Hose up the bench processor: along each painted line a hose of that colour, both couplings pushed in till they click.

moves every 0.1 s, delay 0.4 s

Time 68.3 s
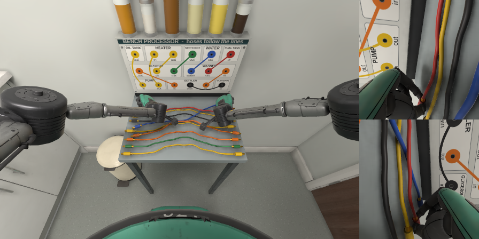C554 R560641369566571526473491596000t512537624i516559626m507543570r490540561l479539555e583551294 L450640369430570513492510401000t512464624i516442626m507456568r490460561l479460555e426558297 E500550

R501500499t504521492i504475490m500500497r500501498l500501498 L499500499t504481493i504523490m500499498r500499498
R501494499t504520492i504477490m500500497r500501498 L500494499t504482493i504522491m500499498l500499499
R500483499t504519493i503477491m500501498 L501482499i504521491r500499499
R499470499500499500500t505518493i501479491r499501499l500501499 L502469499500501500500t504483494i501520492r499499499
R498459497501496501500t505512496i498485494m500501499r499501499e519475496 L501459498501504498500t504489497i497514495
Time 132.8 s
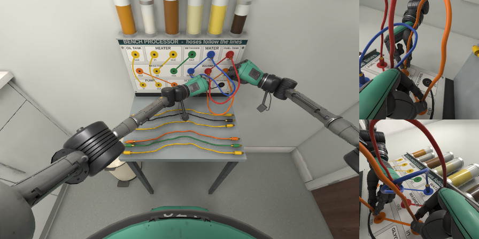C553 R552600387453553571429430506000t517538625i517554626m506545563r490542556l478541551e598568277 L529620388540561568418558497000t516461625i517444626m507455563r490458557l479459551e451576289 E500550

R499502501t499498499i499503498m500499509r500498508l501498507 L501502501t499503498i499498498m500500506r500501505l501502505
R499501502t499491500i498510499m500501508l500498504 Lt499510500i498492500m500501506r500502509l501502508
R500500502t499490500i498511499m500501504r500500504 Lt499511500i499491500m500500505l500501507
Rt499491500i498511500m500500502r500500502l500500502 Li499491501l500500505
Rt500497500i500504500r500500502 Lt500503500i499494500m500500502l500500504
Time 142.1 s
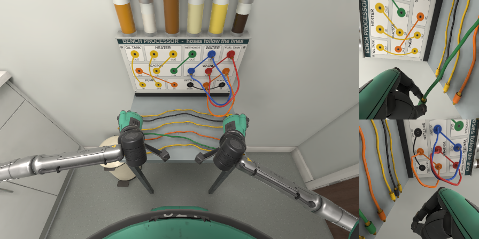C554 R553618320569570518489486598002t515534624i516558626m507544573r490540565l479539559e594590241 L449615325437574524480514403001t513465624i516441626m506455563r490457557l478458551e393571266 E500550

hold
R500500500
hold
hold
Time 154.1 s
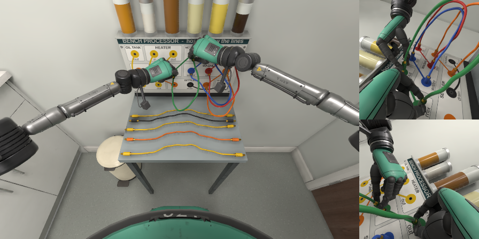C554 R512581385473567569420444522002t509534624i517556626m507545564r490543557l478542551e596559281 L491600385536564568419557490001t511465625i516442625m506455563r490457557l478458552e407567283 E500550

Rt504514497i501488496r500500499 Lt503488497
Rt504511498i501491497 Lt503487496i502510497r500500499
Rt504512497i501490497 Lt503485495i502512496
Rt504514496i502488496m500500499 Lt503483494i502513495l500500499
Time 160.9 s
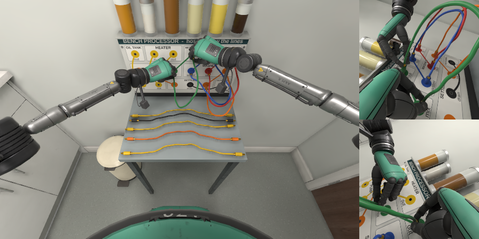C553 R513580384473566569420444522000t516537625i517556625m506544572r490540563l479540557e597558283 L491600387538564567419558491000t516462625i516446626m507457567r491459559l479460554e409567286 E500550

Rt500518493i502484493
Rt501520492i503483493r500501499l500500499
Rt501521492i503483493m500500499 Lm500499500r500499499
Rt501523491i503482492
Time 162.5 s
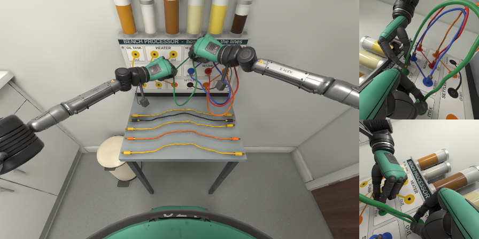C553 R512580387471566569420444520000t516536625i518553625m506544565r490543558l479541553e597549288 L491600388538564567419558491000t516462625i517446626m507455563r490458556l478458551e409567287 E500550

R506506517499503499500e497492504
Re497492504
Rt503536483i505470483m500500499r500501499l500501499
R506507517500502499500
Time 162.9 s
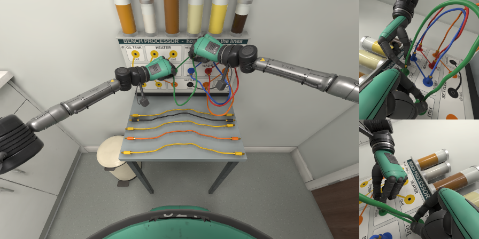C553 R512580386470566569420444520000t516536625i517553625m506545564r490542557l478541552e598547288 L491600388538564567419557491000t516462625i517446626m507455563r490458556l478458551e409567287 E500550

Rt503536482e497496504
Rm500500499 Lr500499500
R504506511t502530486i504475486m500499501r500499501l501499501 L497503512t503470486i506531484m500500501r500499501l500500501
R502505504t500514494i501491495m500500502r499500503l501498504 L499502504t500487494i502513494m500501505r500500503l501501503
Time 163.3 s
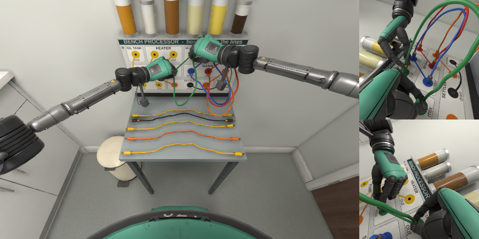C553 R512580387471566569420444520000t516536625i517553625m506545563r490543556l478542551e598545289 L491600388538564567419558491000t516462625i517446626m507455563r490458556l478458551e410567287 E500550

R502505502t499497499i498507500m500497507r500498508l500499505 L500502501t499504499i499495499m500501508r500502508l501502507
R502504502t499492500i498511501m500499506r500498505l500499505 Lt499509500i499490499m500500507r500502505l500502504
R502503502t499491500i498512501r500499503 Lt499510500i499490499l500501502
Ri498512501m500500502r500500502 Li498490499m500500502r500500502l500500502
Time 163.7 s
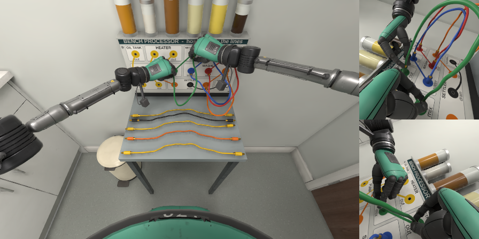C553 R512580385472566570420444520000t516537625i517554625m506545564r490543557l479541552e599543287 L491599386537564567419557490000t516462625i516445626m507455565r490457557l478459552e408567285 E500550

Rt500498500i498509501m500500502r500500502l500500502 Lt500502500i499497500m500500502
Ri499501500m500500502r500500502
R507494492499502499500i500497500m500500502r500500502 L496495494i500502501m499500501r500500502l500500502
R515485480499503499500t500501500m500500502r500499501l501500501 L489489487500499500500m499501501
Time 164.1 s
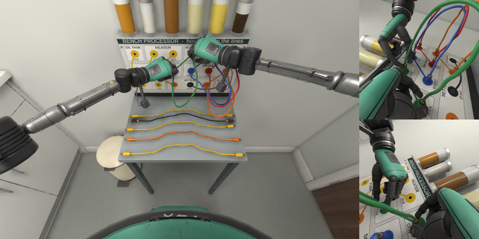C554 R513580384473566570420444522011t515529624i515565625m506543570r490541563l478540557e599543285 L491600385536564568419557490011t515471624i515435625m507455572r490459563l478461556e407566284 E500550

R524478470499505499500m500500502r500499501 L483485481
R529478464499506498500l501499501e532483468 L481487478500498500500
R533480464498508497500e531484464 L480489479500497500500m500500501
R536484465497509497500e528482463 L478492479499496500500
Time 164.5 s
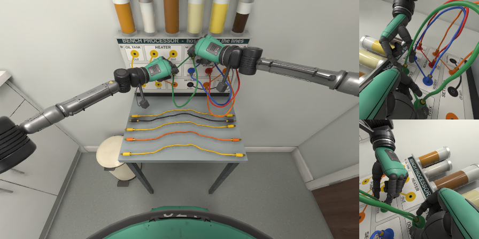C554 R515578381475567569420445524011t515529624i515566625m507543572r490541566l478540559e603541282 L489598383536564568419557489011t515471624i515435626m506456573r490459566l478461559e404565282 E500550

R538490470496512496500e524484464 L477495477499493501500
R541497476496514496500 L475500475500490501500
R541504483496515495500 L476502473500487502500
R541511489496515495500 L477507473499485503500
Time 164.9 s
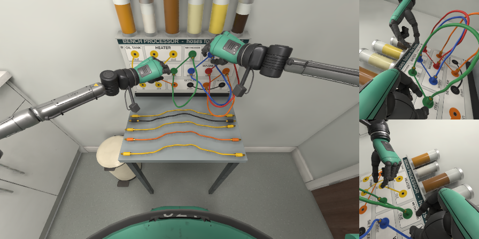C554 R528571367484569570421448533010t515529624i515565625m507543574r490540566l479539560e615534269 L481594375533564569419557486010t515471624i515435626m506457574r490459566l478461560e393560275 E500550

R539515493495516495500 L478507474498483504500
R538517497495516495500 L479510475497482505500
R535518498496516495500 L480510476496482505500
R534520499496516495500 L481511477496483506500
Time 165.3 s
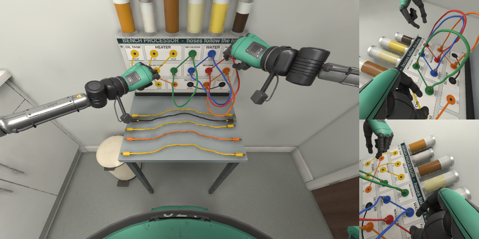C554 R545571359502573568427455551010t515529624i515565625m507543574r490540566l479539560e621532257 L471594365519565573421555472010t515471624i515435626m506457574r490459566l478461560e383554266 E500550

R531521499496516495500 L482512479495483506500
R529523499496516495500 L483513483495482506500e501499501
R525526500496515494500 L486513488495482506500
R522529500496515495500 L488514492495482507500
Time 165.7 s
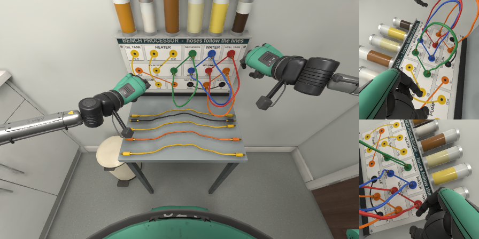C554 R560579358521577561438463569010t515529624i515565625m507543574r490540566l479539560e623533252 L461598355497569572427548451010t515471624i515435626m506457574r490459566l478461560e379550261 E500550

R518532501496515495500 L490517495494482507500
R516534501496516495500e491509520 L492517499494482506500
R512536501496515495500e488509524 L494517503495482506500
R510537502497515495500e486511526 L495518506495482506500
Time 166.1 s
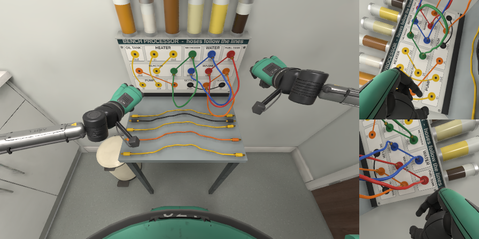C554 R571590357539578550451471582010t515529624i515565625m507543574r490540566l479539560e622535255 L454604349474573564438538431010t515471624i515435626m506457574r490459566l478461560e380551263 E500550

R508539502497515495500 L496519508494482506500
R506541502496515495500 L497520509494483506500
R502540502496515495500 L497520511494483506500
R498538502496515495500 L497521511494483505500
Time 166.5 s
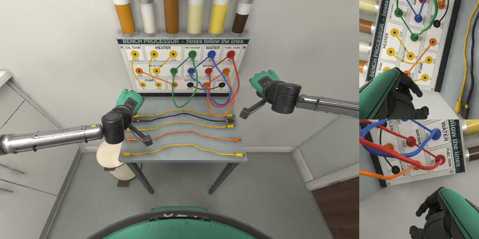C554 R578604357553577536469479592010t515529624i515565625m507543574r490540566l479539560e618539264 L451612349454574549455528415010t515471624i515435626m506457574r490459566l478461560e387557270 E500550

R488534503496515495500 L497522512495483504500e531512519
R476530505497514496500 L497522513495485504500
R465522506497511497500e456519531 L499520514496488504500
R458515505498509497500e456516527 L500519513497491503500
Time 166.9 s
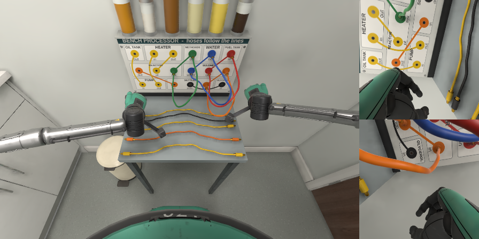C554 R580620358564575519488485598010t515529624i515565625m507543574r490540566l479539560e609547274 L449620352439573529475517405010t515471624i515435626m506457574r490459566l478461560e398564278 E500550

R455508505499507498500e456514523 L500516512498493502500
R455508504498507498500 L500516511498494501500
R468505504 L500511508499495501500
R484502502499502499500 L500505504
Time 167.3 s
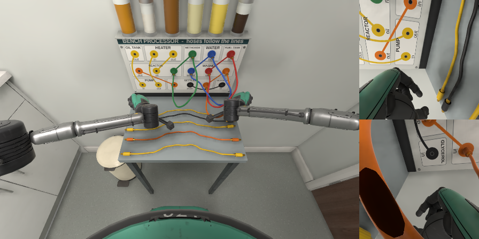C554 R568630359569572505503490599010t515529624i515565625m507543574r490540566l479539560e592555286 L448628357431571513492511401010t515471624i515435626m506457574r490459566l478461560e410568284 E500550

hold
hold
hold
L500500500
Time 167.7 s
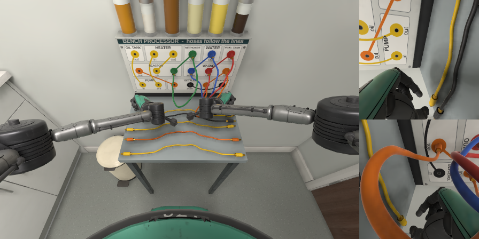C554 R556632361571571500509491599010t515529624i515565625m507543574r490540566l479539560e580560291 L448633360429570507499508400010t515471624i515435626m506457574r490459566l478461560e416570286 E500550

R500502500499499499500 L500502501
R501510499499495499500 L500506503500499499500
R502516498499492500500 L500510504500498499500
R501517499 L500512502500498499500
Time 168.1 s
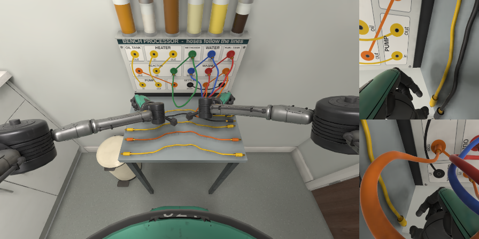C554 R555632361571571500509491599010t515529624i515565625m507543574r490540566l479539560e580560291 L448633360429570507499509400010t515471624i515435626m506457574r490459566l478461560e416570286 E500550

R500513500500498500500 L500512500
R499509500 L500510500
R500508500 L500508500
R500508500 L499508500
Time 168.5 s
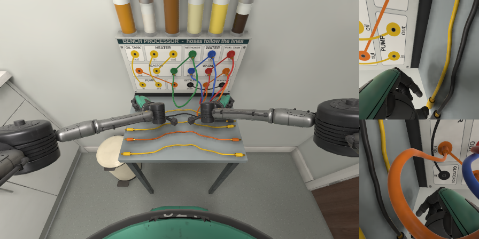C554 R556637360570571505501492600010t515529624i515565625m507543574r490540566l479539560e581561290 L448636361430571506501509400010t515471624i515435626m506457574r490459566l478461560e418572286 E500550

R500508500 L500508499
hold
Rt505499501 Lt504501501
Rt506498501 Lt505502501
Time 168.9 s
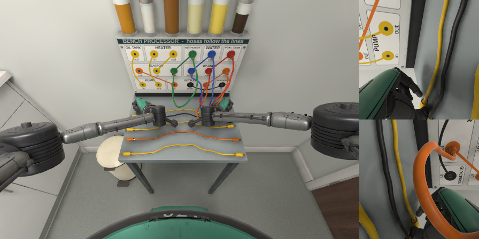C554 R556640361570571506501491600009t512530624i515565625m507543574r490540566l479539560e580563290 L448640361430571506501509400009t513471624i515435626m506457574r490459566l478461560e420573286 E500550

Rt507498501i500499500 Lt506502501
Rt507499501 Lt506501501i500503500
Rt505503501i500495500 Lt505496501i501507500
Rt505504501i501495500 Lt504496501
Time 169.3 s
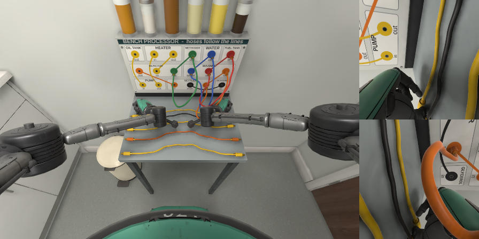C554 R556641361571571506500491600009t510530624i515565625m507543574r490540566l479539560e579563290 L448640362430571506501509400008t511469624i515435626m506457574r490459566l478461560e420573286 E500550

R502505500t505505501i501494500 Lt504495500i501509499
Rt505506500i501492499 Lt504493500i501510499
Rt504507500 Lt504493500
Rt504508499i501491499 Lt503498499
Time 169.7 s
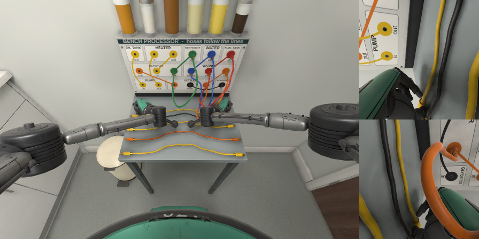C554 R556641361571571506500491600007t510531625i515564626m507543574r490540566l479539560e579563290 L448640362430571506501509400005t511468625i515438627m506456574r490459566l478461560e420573286 E500550

Rt504503500i501491499 Lt505489496i503515494m500500498r500500499l501500499
Rt505508498i502490497 Lt505480492i504524490m500500497r500500497l501500497
Rt505516494i503482493m500500498r500500497l500500498 Lt506475490i506528487m500500497
Rt506525490i505474488m500500497 Lm500500497r500500497
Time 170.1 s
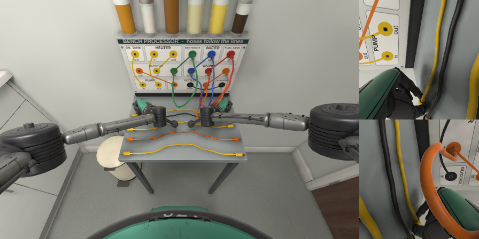C554 R556641361571571506500491600002t511536625i515562627m507543574r490540566l479539560e579563290 L448640362430571506501510400002t511465625i515440627m506456575r490459566l478461560e420573286 E500550

Ri505472488m500500497r500500497l501500497 L502511498t506478491m500500497r500500497l500500498
Rm500500497r500500497l501501497 Li505527487m500500497l500500498
Rt505523490m500500497r500500497 Li505527488m500500497r500500497l501499498
Rm500500497r500500497l500500498 Lm500500497r500500497l501499498
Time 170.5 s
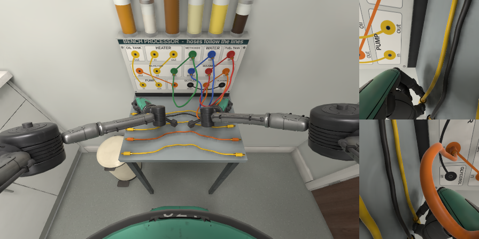C554 R556641362571570507500490600000t512538624i515561626m507543572r490540564l479539558e579563290 L448640362430571507501510401000t510463623i516442626m506456571r490459563l479460557e420573286 E500550

Rm500500497r500500497l500500498
R501505499t505521492i505474489m500500497l500500498 L499504499t507479492i505525489m500500497r499499497l500500498
R501501499t504519493i504475490m500500497r500501497l500501498 L499500499t506480493i504524490m500500497l500500498
R501493499i504476490m500500497l500501498 L499493499t506481493i504523490
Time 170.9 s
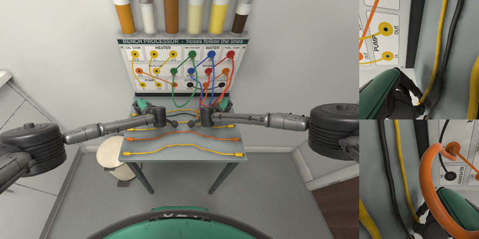C554 R556641362571570507500490600000t512539624i516561626m507543569r490540561l479540555e579563290 L448640362430571507501510401000t510463624i516442626m506456567r491459560l479460554e420573286 E500550

R500479498t504518493i504477491e508487503 L500479499t505482494m500499498r500499499l500499499
R497471493499500500500m500501498r500501499l500501499 L501469494t505486495i501518493
R499470481500498500500t509516495l500501499 L501469481500502499500t505492498i499510496m500499499r500499499l500499499
R499477466500496501500t513518494i502481492m500501499r499501499 L501477466500504499500i499509497r500498499e471492491
